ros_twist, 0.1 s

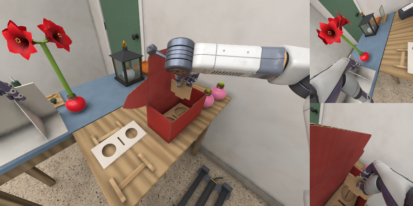R 577 -143 1032, 29 -2 -96, 75 -62 24, 2, tips 15 37 125, 21 55 126, 4 53 125, -13 49 122, -28 50 109. L 412 413 1062, 0 0 -100, -100 0 0, 96, tips 15 12 123, 21 -106 124, 4 -106 125, -13 -107 122, -28 -104 102. Base. Head -4 40. Camera 135 -5 1297, 77 -5 -64, -6 -100 0

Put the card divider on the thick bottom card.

right_twist: {linear: {x: 0.000, y: -0.010, z: -0.160}, angular: {x: 0.06, y: 0.09, z: -0.04}}
right_gripper: {position: 0.000}
right_thumb: {thumb_x: 0.000, thumb_y: 0.000, thumb_z: 0.000}
right_index: {index_x: 0.000, index_y: 0.000, index_z: 0.000}
right_middle: {middle_x: 0.000, middle_y: 0.000, middle_z: 0.000}
right_ring: {ring_x: 0.000, ring_y: 0.000, ring_z: 0.000}
right_little: {little_x: 0.000, little_y: 0.000, little_z: 0.000}
left_twist: {linear: {x: 0.000, y: 0.000, z: 0.000}, angular: {x: 0.00, y: 0.00, z: 0.00}}
left_gripper: {position: 0.096}
left_thumb: {thumb_x: 0.000, thumb_y: 0.000, thumb_z: 0.000}
left_index: {index_x: 0.000, index_y: 0.000, index_z: 0.000}
left_middle: {middle_x: 0.000, middle_y: 0.000, middle_z: 0.000}
left_ring: {ring_x: 0.000, ring_y: 0.000, ring_z: 0.000}
left_little: {little_x: 0.000, little_y: 0.000, little_z: 0.000}
cmd_vel: {linear: {x: 0.000, y: 0.000}, angular: {z: 0.00}}
head: {pan: 0.00, tilt: 0.00}
